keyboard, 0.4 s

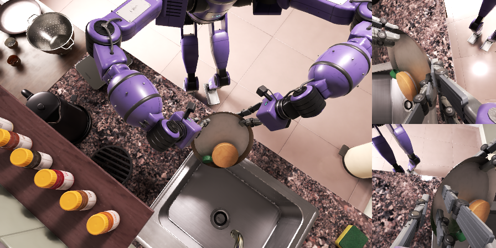R 41 814 248, 42 83 38, 71 -4 -70, 22. L 209 811 258, -47 88 6, 52 23 83, 4. Camera 1888, 0 96 29, 100 0 0

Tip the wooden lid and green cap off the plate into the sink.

R> a13 r17 s3 z2 L> a3 r2 s2 i1 q1 x4
